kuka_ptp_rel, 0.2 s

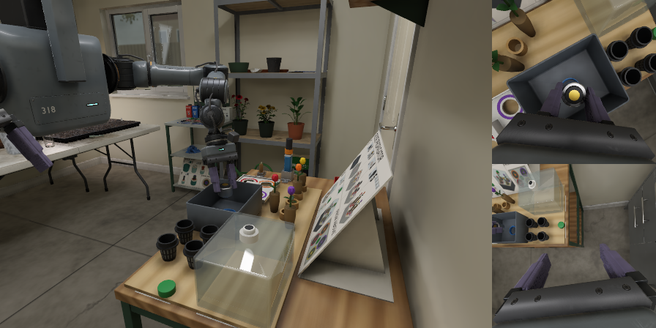R joints 34 94 -11 141 -75 8 -43, 382 -334 286, 44 21 -87, 16 -98 -15, 94. L joints 88 40 -96 109 -64 -14 -64, 513 111 116, 29 -24 -93, -64 -77 0, 42. Torso joints 550. Base. Camera 850 -554 436, -36 88 -32, 93 38 0

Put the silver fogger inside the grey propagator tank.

R: PTP_REL {A1 -0.01, A2 -0.01, A3 -0.01, A4 0.05, A5 0.01, A6 -0.02, A7 0.05}
L: PTP_REL {A1 -3.54, A2 -0.15, A3 -1.58, A4 -2.01, A5 3.72, A6 -2.56, A7 -3.22}
L: GRIP(33.0)
